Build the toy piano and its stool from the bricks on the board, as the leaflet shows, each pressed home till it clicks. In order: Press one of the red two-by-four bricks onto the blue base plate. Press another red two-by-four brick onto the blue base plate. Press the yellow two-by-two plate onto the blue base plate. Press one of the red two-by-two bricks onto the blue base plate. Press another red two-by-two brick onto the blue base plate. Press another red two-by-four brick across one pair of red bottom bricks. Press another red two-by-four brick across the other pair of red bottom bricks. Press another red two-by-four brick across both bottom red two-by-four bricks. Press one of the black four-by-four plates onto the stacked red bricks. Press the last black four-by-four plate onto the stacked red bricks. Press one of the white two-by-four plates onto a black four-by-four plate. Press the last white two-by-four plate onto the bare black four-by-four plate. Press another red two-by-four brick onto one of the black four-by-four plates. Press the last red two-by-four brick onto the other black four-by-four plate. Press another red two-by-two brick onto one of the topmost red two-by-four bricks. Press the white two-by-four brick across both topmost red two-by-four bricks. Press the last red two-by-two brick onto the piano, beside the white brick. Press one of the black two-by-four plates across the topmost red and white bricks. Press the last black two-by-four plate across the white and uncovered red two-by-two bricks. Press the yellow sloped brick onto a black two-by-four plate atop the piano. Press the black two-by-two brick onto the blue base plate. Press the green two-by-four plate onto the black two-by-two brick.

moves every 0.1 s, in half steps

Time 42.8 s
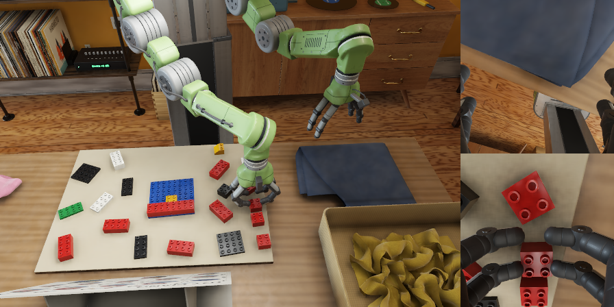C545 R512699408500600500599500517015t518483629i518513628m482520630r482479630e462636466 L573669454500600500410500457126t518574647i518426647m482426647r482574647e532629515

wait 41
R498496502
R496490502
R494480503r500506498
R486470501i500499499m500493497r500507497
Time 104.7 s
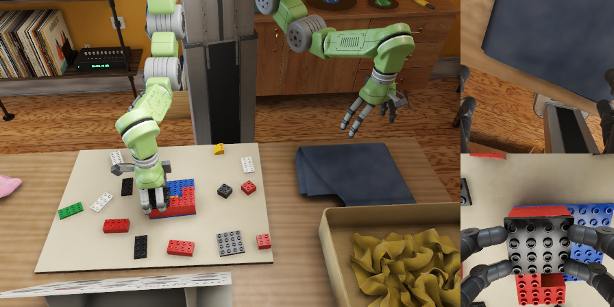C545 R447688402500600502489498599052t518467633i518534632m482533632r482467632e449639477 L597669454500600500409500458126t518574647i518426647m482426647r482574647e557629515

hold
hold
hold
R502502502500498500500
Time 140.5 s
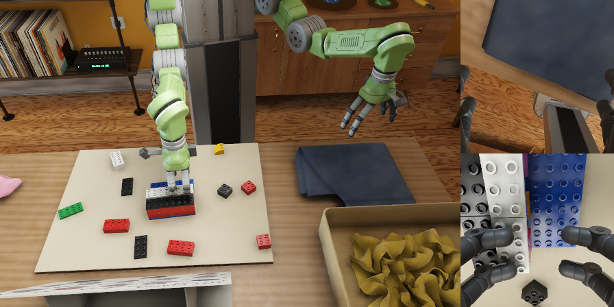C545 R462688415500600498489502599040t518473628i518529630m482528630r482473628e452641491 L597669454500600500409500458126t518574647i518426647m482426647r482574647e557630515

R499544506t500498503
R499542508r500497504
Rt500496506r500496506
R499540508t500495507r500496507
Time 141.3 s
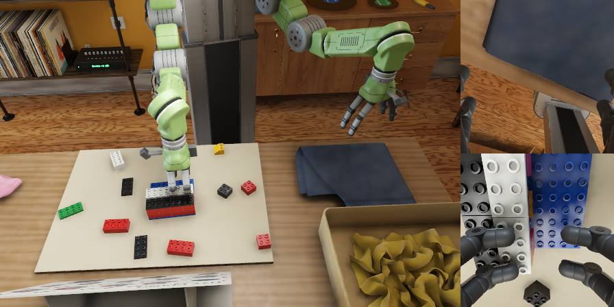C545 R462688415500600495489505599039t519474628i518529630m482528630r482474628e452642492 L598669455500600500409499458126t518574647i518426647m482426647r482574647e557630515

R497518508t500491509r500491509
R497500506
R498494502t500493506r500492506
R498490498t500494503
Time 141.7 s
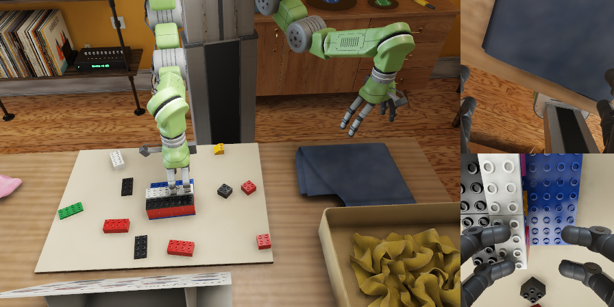C545 R462686416500600498488502599045t519468635i518529630m482528630r482469635e452641491 L597669454500600500409500458126t518574647i518426647m482426647r482574647e557630515

R491486495t500500498i500495498m500495499r500501500
R481482490t500509494i500488496m500488496r500512495
R462480480502502500500t500515492i500482493m500482493r500521490
R447484469t500511493m500487494r500517490
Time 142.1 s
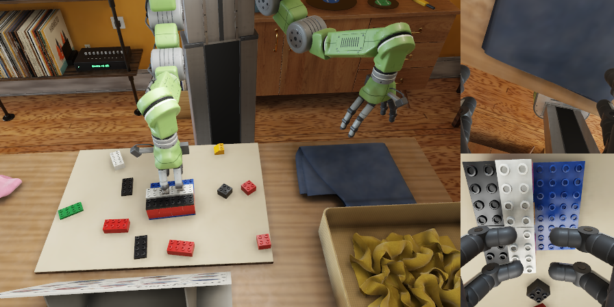C545 R456683412500600500489500599022t519478629i518515625m482515625r482482629e452638488 L598669454500600500409500458126t518574647i518426647m482426647r482574647e557630515

R429488457500504500500t500496501i500510504m500511504r500493500
R418492448500506500500
R414496444500506500500
R414500444498506502500
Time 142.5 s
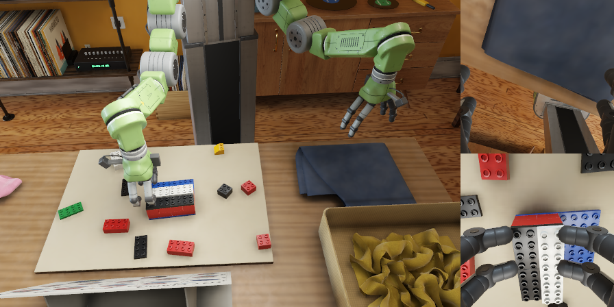C545 R439682401501600501493499600040t519472631i518527630m482528630r482472631e447635477 L597669454500600500409500458126t518574647i518426647m482426647r482574647e557630515

R414514448498506502500r500498500
R421528452498506500500
R434532460i500501500
R449528469496502502500
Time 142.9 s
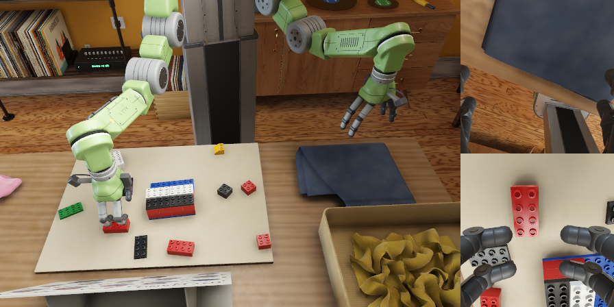C545 R423687391501600501496499600041t519471631i518528631m482529631r482471631e440633466 L597669454500600500409500458126t518574647i518426647m482426647r482574647e557630515

R466520479496502502500
R479512488
R491506495
hold
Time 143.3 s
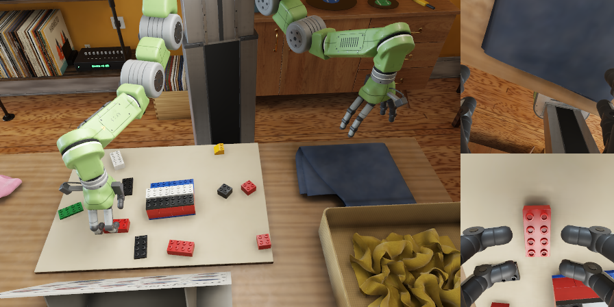C545 R419690388500600501497499600042t519471631i518529631m482529631r482471631e438633463 L597669454500600500409500458126t518574647i518426647m482426647r482574647e557630515

hold
R500498502
R500502502
R502516502
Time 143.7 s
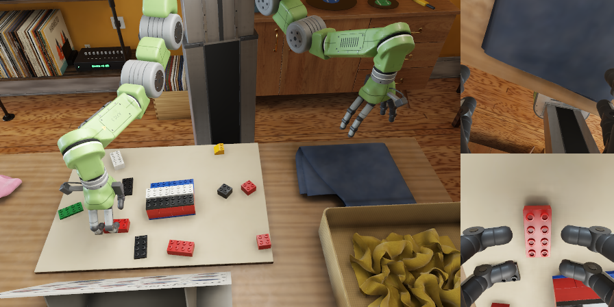C545 R419691388500600500497500600042t519471631i518529631m482529631r482471631e438633463 L597669454500600500409500458126t518574647i518426647m482426647r482574647e557630515

R504530504
R502534504
R500528502
R500520502
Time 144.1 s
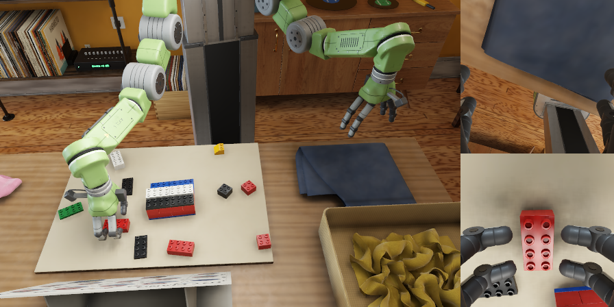C545 R420697388500600500497500600042t519471631i518529631m482529631r482471631e438635463 L597669454500600500409500458126t518574647i518426647m482426647r482574647e557630515

R500512502
R500506502
hold
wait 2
Rt500506499i500495500m500495500r500505500
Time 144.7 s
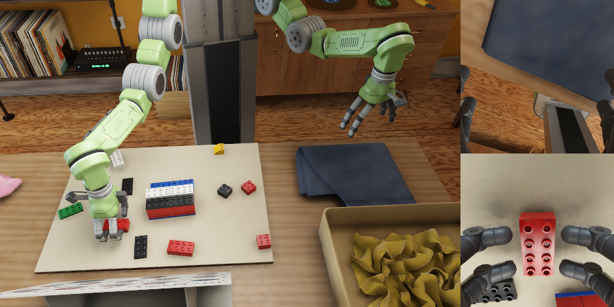C545 R420699388500600500497500600042t519471631i518529631m482529631r482471631e438636463 L597669454500600500409500458126t518574647i518426647m482426647r482574647e557630515

hold
Ri500495500m500495500r500505500
Ri500495500m500495500r500505500
Ri500495500m500495500r500505500
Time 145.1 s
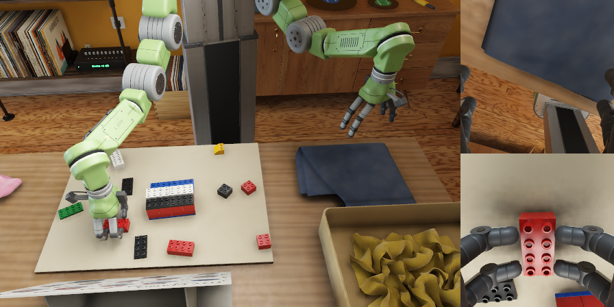C545 R420699388500600500497500600029t519477630i518522631m482522630r482478631e438636463 L597669454500600500409500458126t518574647i518426647m482426647r482574647e557630515

Rt500501500r500504500
Rt500503500m500499500r500501500
Ri500501500m500501500
Rt500501499i500496498m500496498r500505498
Rt500501498i500494497m500493497r500506497
R500500504t500502499i500493498r500507498
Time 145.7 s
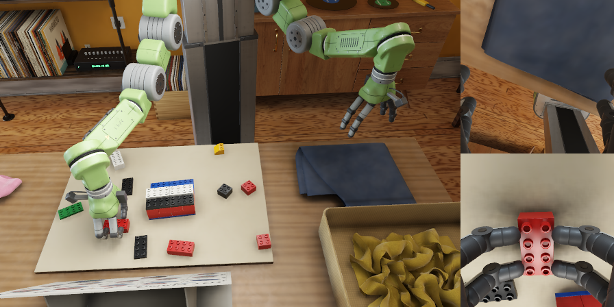C545 R420698388500600500497500600026t519478630i518520630m482521630r482479630e438636463 L597669454500600500409500458126t518574647i518426647m482426647r482574647e557630515

hold
R500498502t500503499i500493498m500493498
R500496502t499504498i500492497m500492497r500509496
R502488502t499505498r500510496
R502478504i500491496m500491496r500511495
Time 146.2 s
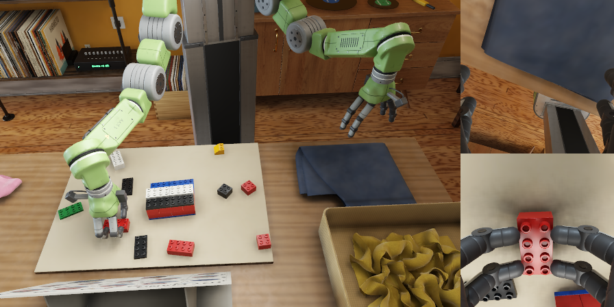C545 R420697388500600500497500600026t518478630i518520631m482520631r482479631e439636463 L597669454500600500409500458126t518574647i518426647m482426647r482574647e557630515

R511466505t500506498i500490496m500490496r500512495
R521452510t501506497i500489495m500489495r500512494
R536440517500498500500i500490495r500512495
R550432521500496500500m500490496r500511495
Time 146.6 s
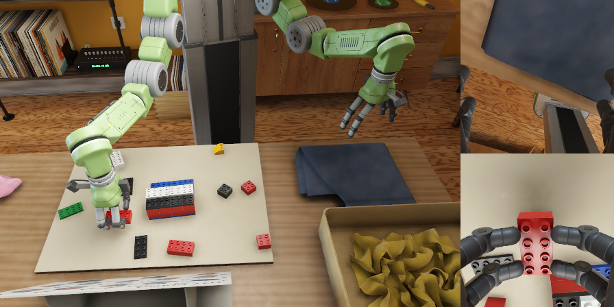C545 R424688390500600499496501600026t519478630i518520631m482520631r482479631e441634466 L597669454500600500409500458126t518574647i518426647m482426647r482574647e557630515

R565438526502492500500t500505497m500491496
R578460533502492500500i500491495r500510495e529484525 Le502502498
R580484532502492500500i500491496r500510496
R569500527502492500500m500492496
